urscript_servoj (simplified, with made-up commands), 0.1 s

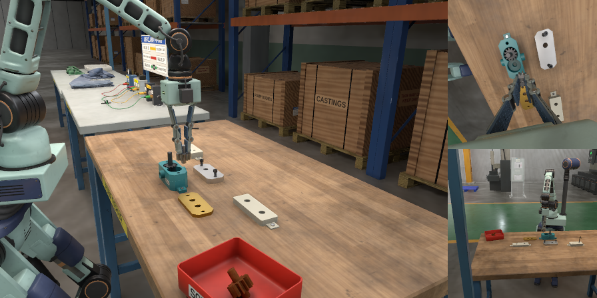R joints 25 15 20 110 -6 56 -107, 459 -62 130, 0 0 -100, 97 26 0, 13. Torso joints 324. Base. Camera 373 -1008 431, 20 93 -31, 98 -21 0
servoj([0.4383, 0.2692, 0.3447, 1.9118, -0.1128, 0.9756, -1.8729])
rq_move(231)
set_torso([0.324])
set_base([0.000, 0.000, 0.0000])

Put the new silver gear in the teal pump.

servoj([0.4173, 0.2301, 0.3598, 1.9942, -0.0977, 0.9395, -1.8398])
rq_move(249)
